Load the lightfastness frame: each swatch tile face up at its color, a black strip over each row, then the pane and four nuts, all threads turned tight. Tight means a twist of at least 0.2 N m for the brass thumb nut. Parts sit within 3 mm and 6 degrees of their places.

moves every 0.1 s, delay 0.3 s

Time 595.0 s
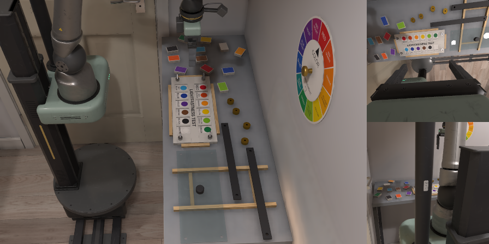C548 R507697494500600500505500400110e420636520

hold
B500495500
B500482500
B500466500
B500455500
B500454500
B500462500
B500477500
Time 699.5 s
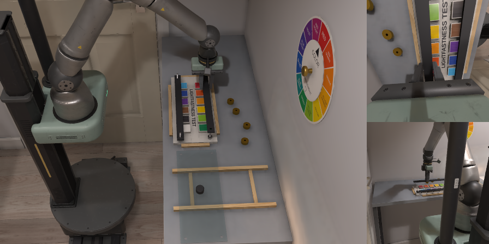C548 R522761522500600500400500494024e450648513

hold
R500503500500501500500
R500506501
R500508501
R500510500
R500513500
R500513500
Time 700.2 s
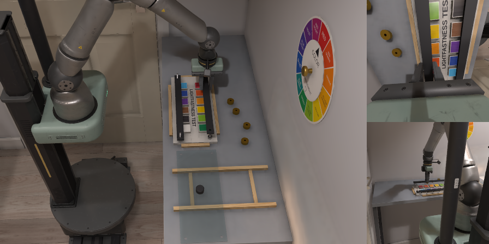C548 R522762522500600500400500495024e451649514

R500510500
R500507500
hold
hold
R500500500500500500512
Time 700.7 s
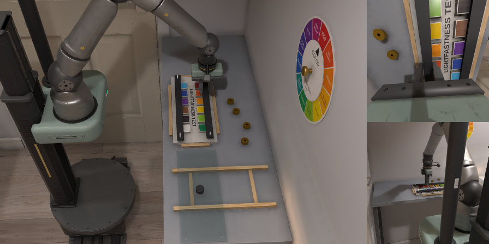C548 R522769522500600500400500495024e454651514

hold
hold
hold
R500499500
R500491500
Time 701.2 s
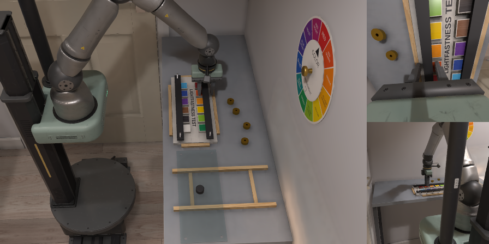C548 R522769522500600500400500495036e454651514

R500482497500499500506
R499476487500494500500
R498475474500489500500
R497484457500482500500
R496495443500477500500
R496500436500474500500
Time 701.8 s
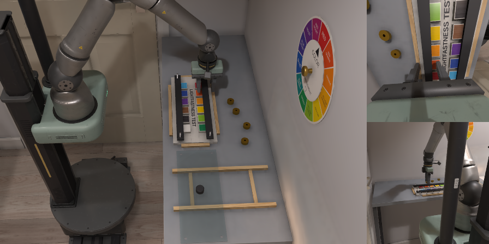C548 R522763520500600500400500491042e451649513

R496500435500473500500
R496500435499473500500e499502468
R495500435499472500500
R495500435500472500500
R496500436500473500500
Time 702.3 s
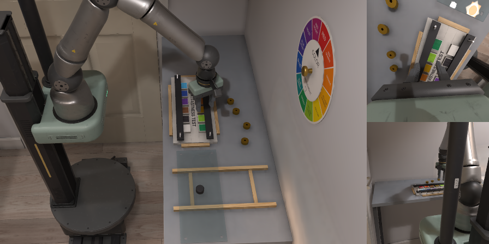C548 R520758489500600500413501450042e447646498

R496500435499473500500
R496500435499473500500
R495500435500473500500
R495500437500473500500
R496500444500476500500
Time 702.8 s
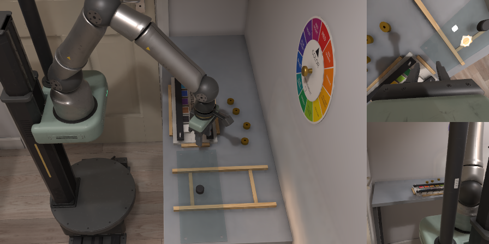C548 R518758453501600500450500413042e447649480

R497501452499479500500
R497503464499484500500
R498505476500490500500
R500509488500495500500
R500512497
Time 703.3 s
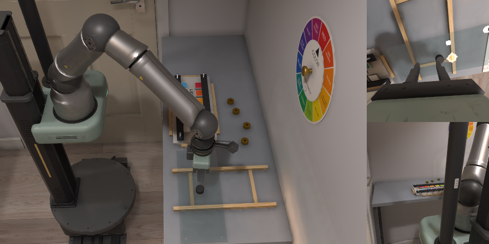C548 R515758420500600500496500400042e448657463

R501508500
R500503500
hold
hold
hold
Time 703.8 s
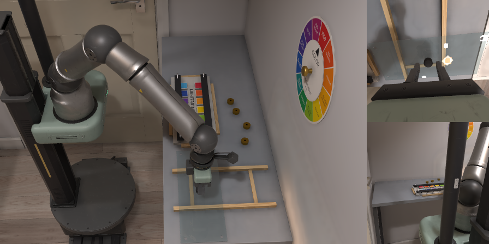C548 R515763414500600500506500400042e449661458

R499505500
R499510499
R500513499
R500513500
R500511500
R500508500
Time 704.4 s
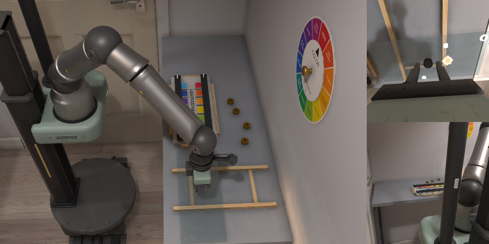C548 R515765414500600500505500400042e450662457

hold
hold
R500500500500500500473
hold
hold
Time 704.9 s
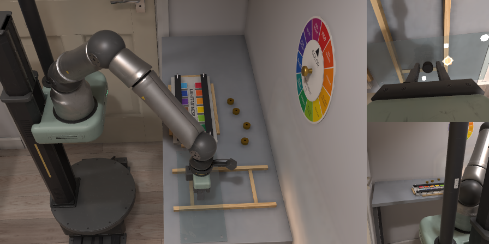C548 R515770413500600500505500400042e451663456

hold
hold
hold
R500490500
R500479501
R500466505
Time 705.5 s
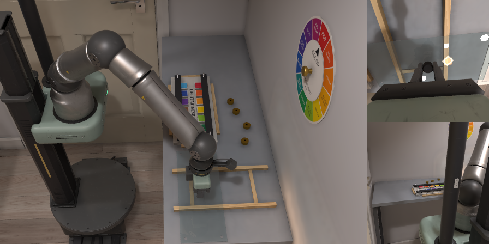C548 R515770413500600500505500400025e451663456

R500459512
R498469530
R497485549
R498494560e488479528
R497497564500500500500e488482527
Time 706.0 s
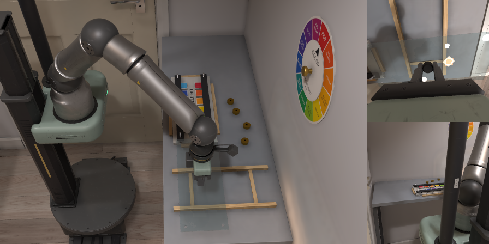C548 R515755418500600500505500400025e447658461

R496499566
R497500567
R497499566
R496499566
R497499566
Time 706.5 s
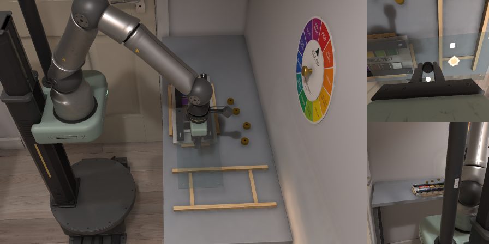C548 R513753448500600500505500400025e441647476

R497500566
R497500563
R497500558
R498506545
R499512530501501500500
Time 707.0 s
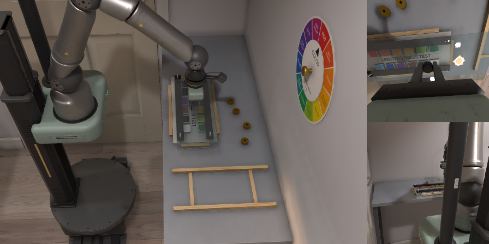C548 R511753489500600500505500400025e437642491

R499515515
R499514505500500500500
R500508500
hold
hold
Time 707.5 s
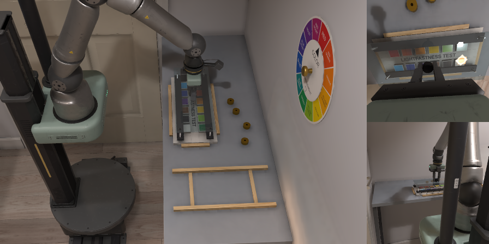C548 R510759507500600500504500400025e440642497

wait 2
R500503499
R500507499
R500510500
R500512500
R500511500
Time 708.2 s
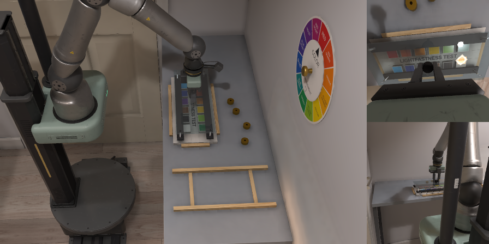C548 R510760507500600500504500400025e441643497

R500508500
hold
hold
R500501500500500500515
hold
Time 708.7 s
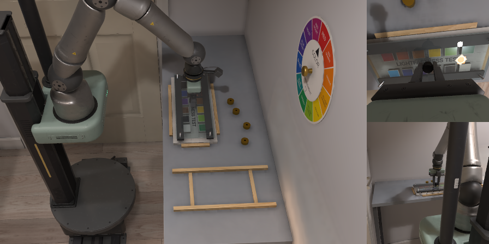C548 R510766507500600500504500400025e445645497

hold
hold
R500499500500499500500
R500496500500495500500
R500491500500489500500
R502485500500479500500
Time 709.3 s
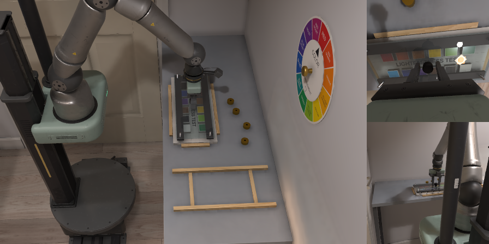C548 R510767507500600500504500400040e445645496

R507481501500470500500
R519484504500463500500
R532491507500458500500
R541497509500456500500e529519485
R545499510500456500500
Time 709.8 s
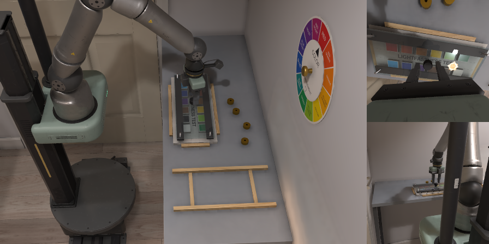C548 R511760507500600500535500406040e442644495

R546500510500456500500
R544502510500457499500
R537508508500459499500
R528515506500463500500
R517521504500470500500
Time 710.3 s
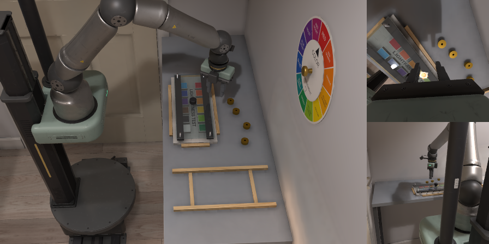C548 R533758512499600500593501463040e458655488

R507522502500477499500
R502517500500485499500
R500511500500492500500
R500505500
hold
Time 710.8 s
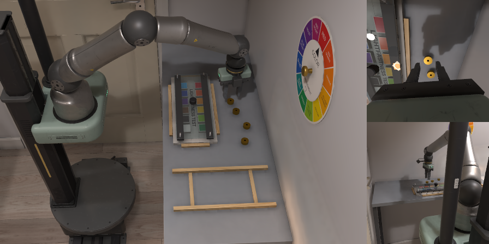C548 R546766515500600500596500526040e471668485

R500500500500500499500
hold
hold
R500504501
R499508502
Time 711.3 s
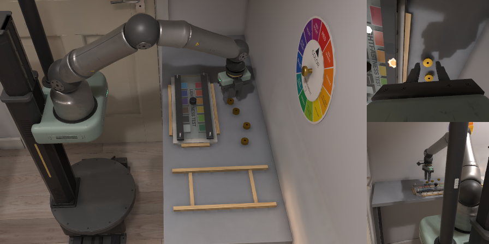C548 R546769515500600500594500533040e472669484

R499510501
R500510500
R500508500
R500505500
hold
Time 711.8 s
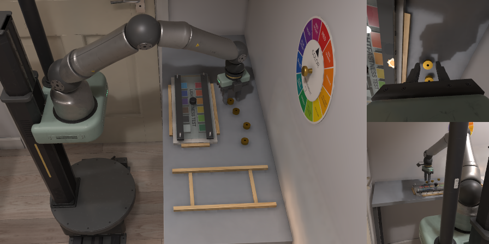C548 R546772515500600500594500533040e473670484

R500501500
R500500500500500500474
hold
R500500500
hold
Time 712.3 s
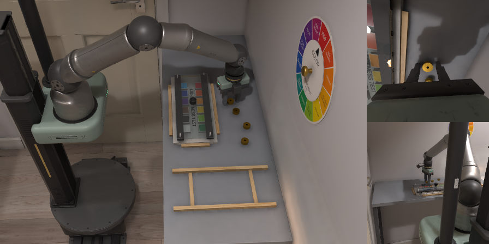C548 R546775515500600500594500533040e474671485

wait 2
R500494500500496500500
R500485500500492500500
R500471500500486500500
R498461501500479501500
R490460505500472500500
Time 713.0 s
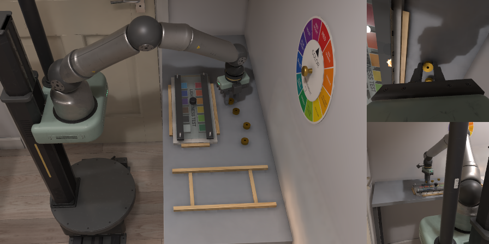C548 R546774515500600500593500536026e473671484

R479468511501466500500
R465481520500461500500e480482491
R454494527500458500500
R448499530500456501500
R447500530500456501500
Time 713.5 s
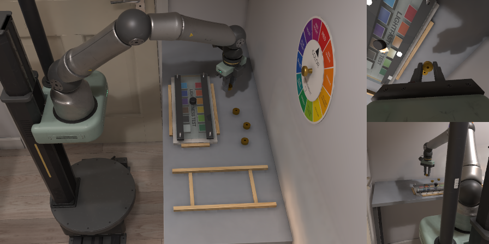C548 R541755518500600500568500573026e465663482

R448500529501457500500
R449500528501459500500
R456500525500463501500
R464501521500469501500
R473507515500477500500
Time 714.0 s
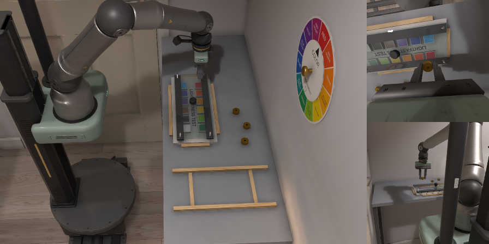C548 R514754533500600500491500600026e454654479

R481513510500485500500
R491514506501493501500
R498513502
R499508500500500500500
hold
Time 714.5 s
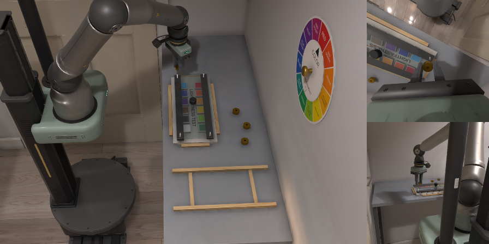C548 R495757543500600500442500582026e451652479

hold
hold
hold
hold
R501503500
R502507500
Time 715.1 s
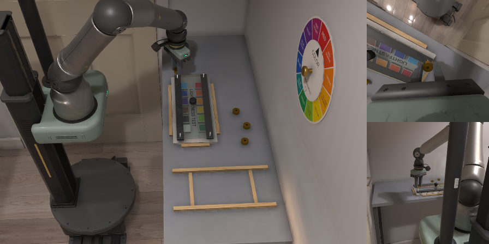C548 R494760544500600500441500580026e453653480

R501509501
R500509501
R501508500
R500507499
R500504500
hold
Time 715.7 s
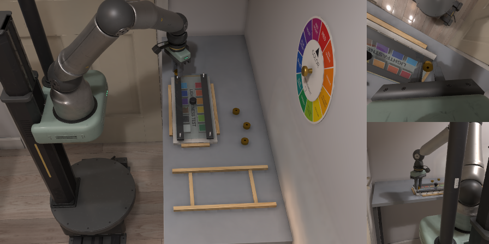C548 R495763544500600500441500580026e456655480

hold
R500502500500524500500
R500502500500549500500
R500501500500557500500
R500501500500558500500
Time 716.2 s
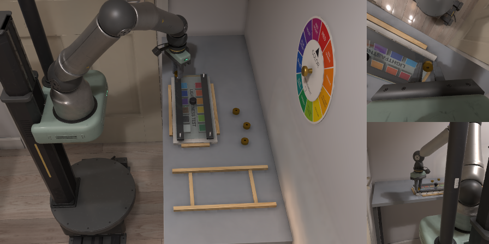C548 R495765544500600500445500583026e456655480

R500501500500558500500
R500501500500558500500
R500501500500557500500
R501501500500557500500
R501501500500557500500
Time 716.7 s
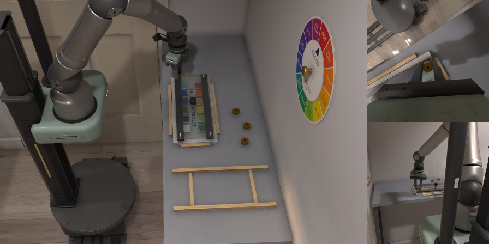C548 R495766544500600500548499588026e450648492

R501501500500557500500
R501501500500558500500
R501501500500557500500
R501501500500557500500
R501501500500557500500
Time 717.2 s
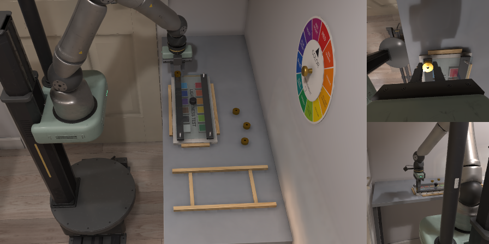C548 R495766544500600500600500497026e444644502

R501501500500557500500
R501501500500558500500e497499508
R501501500500558500500
R501501500500557500500
R501501500500557500500
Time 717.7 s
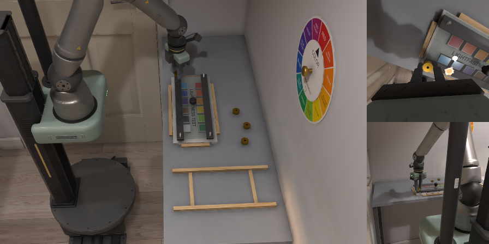C548 R495766544500600500552500415026e441643510

R501501500500557500500
R501501500500557500500
R501501500500557500500
R501501499500557500500
R501501499500557500500
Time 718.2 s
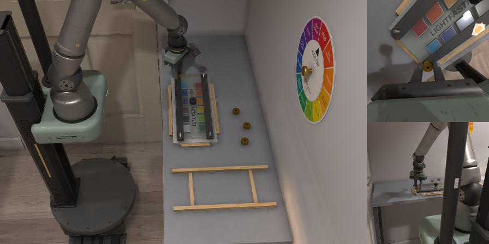C548 R495766544500600500438500421026e439642515

R501501499500558500500
R501501500499558500500
R501501500499557500500
R501501500500554500500
R501501499500542500500
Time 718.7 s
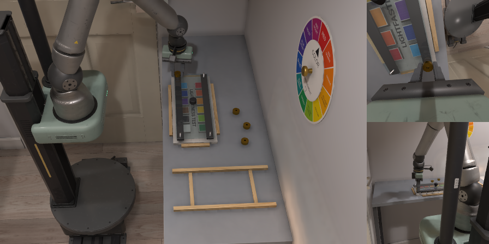C548 R495766544500600500400499508026e436642521

R501501500500529500500
R500501500500523500500
R500501500500522500500
R500501499500521500500e496502511
R500501500500514500500
